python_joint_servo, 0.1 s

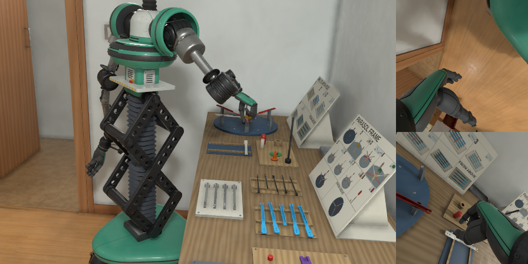R joints 11 55 -41 124 7 -95 91, 375 -282 874, -3 -7 -100, 73 -69 2, 7, tips 15 31 124, 15 63 126, 7 44 74, -10 40 66, -21 39 59. L joints -21 13 -3 32 3 -36 32, -163 355 488, -84 -16 -51, -37 -53 76, 96, tips 15 12 123, 21 -106 124, 4 -106 125, -13 -107 122, -28 -104 102. Torso joints 348. Base. Camera -861 -1580 1426, 56 76 -33, 81 -58 4
right.servo_j([0.199, 0.952, -0.718, 2.171, 0.128, -1.665, 1.590])
right.gripper.move(0.007)
right.move_thumb(0.015, 0.031, 0.124)
right.move_index(0.015, 0.063, 0.126)
right.move_middle(0.007, 0.044, 0.074)
right.move_ring(-0.010, 0.040, 0.066)
right.move_little(-0.021, 0.039, 0.059)
left.servo_j([-0.369, 0.227, -0.060, 0.555, 0.057, -0.629, 0.556])
left.gripper.move(0.096)
left.move_thumb(0.015, 0.012, 0.123)
left.move_index(0.021, -0.106, 0.124)
left.move_middle(0.004, -0.106, 0.125)
left.move_ring(-0.013, -0.107, 0.122)
left.move_little(-0.028, -0.104, 0.102)
torso.move(0.348)
base.move(0.000, 0.000, 0.000)

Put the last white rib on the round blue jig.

right.servo_j([0.093, 1.069, -0.709, 2.176, 0.145, -1.616, 1.597])
right.move_index(0.015, 0.062, 0.126)
right.move_middle(0.006, 0.044, 0.074)
